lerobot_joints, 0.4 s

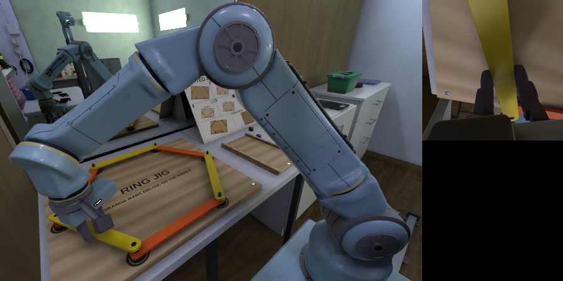R joints -43 34 12 89 -26 68 8, 406 427 54, 0 0 -100, 51 -86 0, 24. Torso joints 412. Base. Camera 25 400 399, 70 -56 -44, -63 -77 -3
{"j1.pos": -43.3, "j2.pos": 34.1, "j3.pos": 11.8, "j4.pos": 89.2, "j5.pos": -26.4, "j6.pos": 67.6, "j7.pos": 8.5, "grip.pos": 34, "t1.pos": 411.8, "forward.pos": 0.0, "left.pos": 0.0, "turn_left.pos": 0.0}

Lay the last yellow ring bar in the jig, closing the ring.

{"j1.pos": -43.3, "j2.pos": 34.8, "j3.pos": 11.7, "j4.pos": 90.1, "j5.pos": -26.1, "j6.pos": 65.6, "j7.pos": 9.4, "grip.pos": 0, "t1.pos": 411.9, "forward.pos": 0.0, "left.pos": -0.1, "turn_left.pos": 0.0}
